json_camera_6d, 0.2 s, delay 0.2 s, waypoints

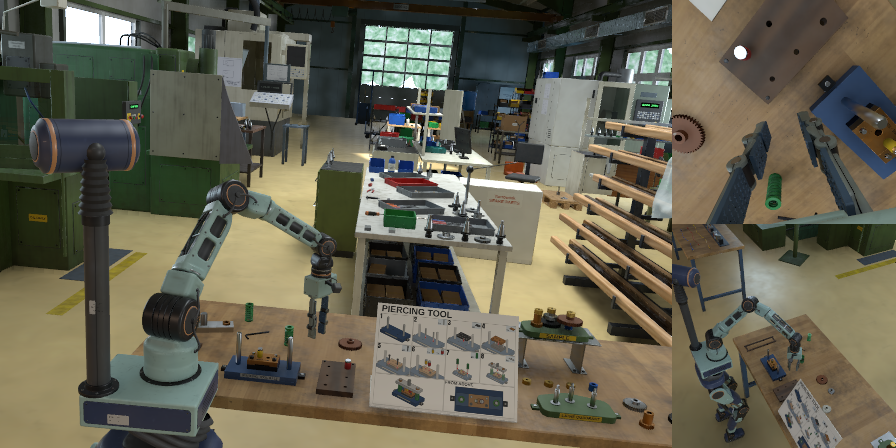R -60 335 1912, -7 97 24, -59 15 -79, 38. Base. Camera 906, 8 -97 -23
{"arm": {"position": [-0.060, 0.335, 1.912], "rotation": [0.805, 0.198, -0.559, -0.588, 0.148, -0.795], "gripper": 0.038}, "base": [0.000, 0.000, 0.000]}

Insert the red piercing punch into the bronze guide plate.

{"arm": {"position": [0.021, 0.371, 1.899], "rotation": [0.915, 0.162, -0.368, -0.395, 0.189, -0.899], "gripper": 0.040}, "base": [0.000, 0.001, 0.000]}
